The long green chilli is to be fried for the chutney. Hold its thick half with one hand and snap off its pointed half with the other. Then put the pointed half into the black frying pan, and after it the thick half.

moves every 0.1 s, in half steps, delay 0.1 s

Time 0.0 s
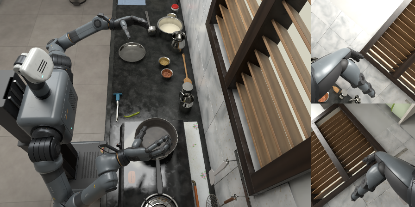C558 R509699338561496579571458443096t517487622i529606624m506607625r482607621e413781288 L486702486569508428428521434096t517513622i529394624m506393625r482393621e362754501

hold
Lm500502500
Lm500519499r501511502
Lm500544486r504542495
Li500501500m500555464r505563468
Lm500541458r504551450
Lm500518470r501523457
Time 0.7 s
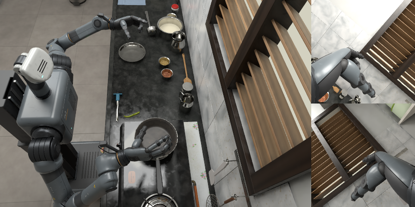C558 R509699338561496579571458443096t517487622i529606624m506607625r482607621e413781288 L486702486569508428428521434075t517513622i529395624m506447600r487450603e362754501

hold
Lm500501494r500501493
Li500501501m500500495r500499495
L502506491503502500500t500494502i499511502
L505514481507502501500t500489502i498516500
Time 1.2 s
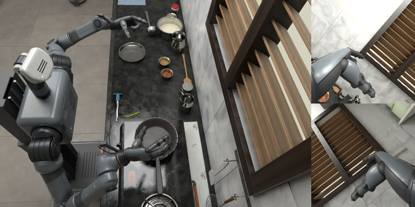C558 R509699338561496579571458443096t517487622i529606624m506607625r482607621e413781288 L486702486569508428428521434070t517513622i529396624m506456576r487460568e362754501

L511524468513504500500t500488501i499513498
L514534455518506500500t500489499i499510492
L518546442524510499500t500490494i499511486
L519558430530512499500t500488487i499511487
L519564425534512500500t500488485i499510492
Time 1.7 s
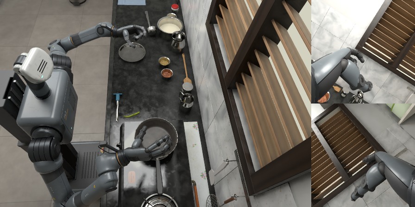C558 R509699338561496579571458443096t517487622i529606624m506607625r482607621e413781288 L490712474564520426424532443039t517494621i527420614m506456575r487460567e364756501

L518568426535512498500t500490490i499508498e510498506
L514566431535512498500t500490495i500504499e512496507
L510566435534512500500t500498500i500502499e515496507
L506566440536514501500t501492498i499510497m500500497r500500498e514494509
L505568444536514501500t500498500i500501501m500500499r500501500e515490510
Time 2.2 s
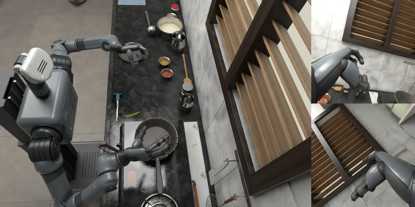C558 R509699338561496579571458443096t517487622i529606624m506607625r482607621e413781288 L493731454556544430419548466021t517480608i526430608m506456575r487460567e368756502

L501568449534512500500t500499499i500501500r500501500e512488510
L499568452535512498500t499500500i500496501m500500502r500500501e511484512
L495568456535512498500
L491568461536514501500
L487568466536514501500
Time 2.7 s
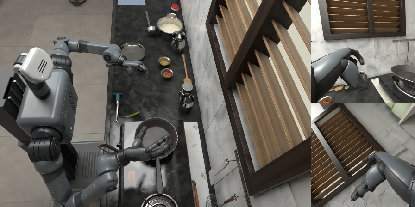C558 R509699338561496579571458443096t517487622i529606624m506607625r482607621e413781288 L493751441549565442417556493017t517477607i526431609m506456575r487460567e372753505

L486568470534512500500e515458520
L482570475535512498500e519434527
L480568478534512500500e522438524
L476568482536512501500e521450518
L473568488536512501500e519464511
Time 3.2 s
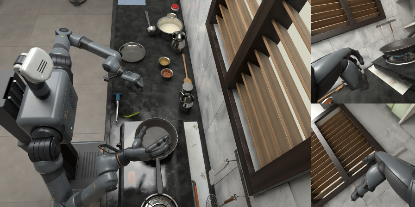C558 R509699338561496579571458443096t517487622i529606624m506607625r482607621e413781288 L488771435544581462419554522017t517477607i526431609m506456575r487460567e376741510

L469570490534514500500e518472507
L467570496534514500500e512480505
L466562500533512499500e502492501
L469552503528510500500
L475542502523506501500
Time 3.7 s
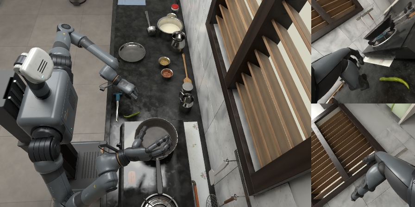C558 R509699338561496579571458443096t517487622i529606624m506607625r482607621e413781288 L479790434542590484423544547017t517477607i526431609m506456575r487460567e379735512

L482530503516504500500
L490518502507504501500
L496508502504502501500
L500502500502500501500
hold
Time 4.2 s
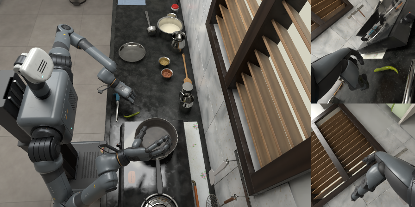C558 R509699338561496579571458443096t517487622i529606624m506607625r482607621e413781288 L476796435541591492425538554017t517477607i526431609m506456575r487460567e378736512

hold
hold
L504504493500502506500
L510512485503504515500
L518520479505508525500
L522524474507510532500e593498505
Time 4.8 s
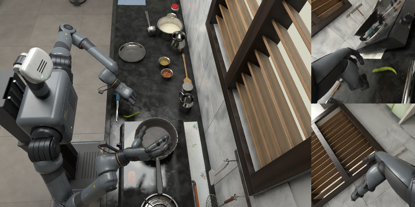C558 R509699338561496579571458443096t517487622i529606624m506607625r482607621e413781288 L477797433536593492424534555017t517477607i526431609m506456575r487460567e383736513

L522530474509510533500e592512496
L520536473507510532500e584526490
L515542476504510527500e571522487
L510546482505508519500e563506487
L505542491504504511500e545498490
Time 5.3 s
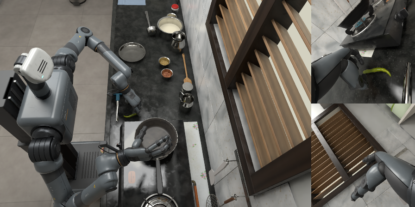C558 R509699338561496579571458443096t517487622i529606624m506607625r482607621e413781288 L481807427507600497423507563017t517477607i526431609m506456575r487460567e406740511

L504532495500502506500e526500493
L501516498500500503500e513498497
hold
hold
hold
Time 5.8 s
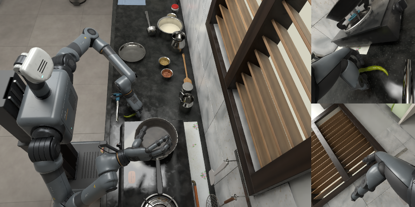C558 R509699338561496579571458443096t517487622i529606624m506607625r482607621e413781288 L482814426501600499424501565017t517477607i526431609m506456575r487460567e413740510

L500502500
L502506501
L502510501
L502512501
L500512500e506498500
L500512500
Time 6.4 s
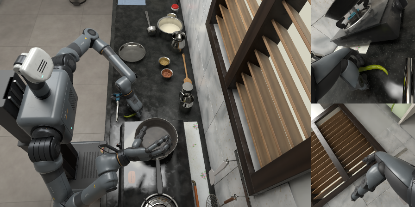C558 R509699338561496579571458443096t517487622i529606624m506607625r482607621e413781288 L482815426501600499424502565017t517477607i526431609m506456575r487460567e413741510

L500510500
L500510500
L500510500
L500500500t501500501
Li500500501
